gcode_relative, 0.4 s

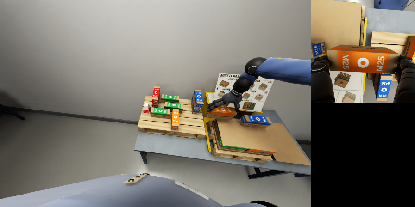R 707 -379 338, 1 0 -100, -7 100 0, 152, tips 0 -99 172, 15 99 173, -15 99 173. Base. Camera 133 7 995, 63 13 -77, 20 -98 -1

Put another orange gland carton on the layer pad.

G91 G1 X8.5 Y-72.0 Z11.7 A0.0 B-0.1 C0.2 S152.3
